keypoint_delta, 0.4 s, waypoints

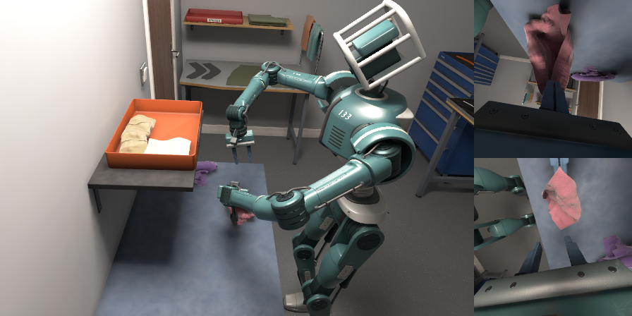R 72 799 1172, 20 98 -7, -98 20 -2, 45. L 45 872 1050, 12 59 80, -99 -1 16, 2. Base. Camera 1028, 3 56 83, 100 -6 0

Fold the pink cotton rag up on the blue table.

R502491529494500473493496474 L502472485507518484497522481 B500500500
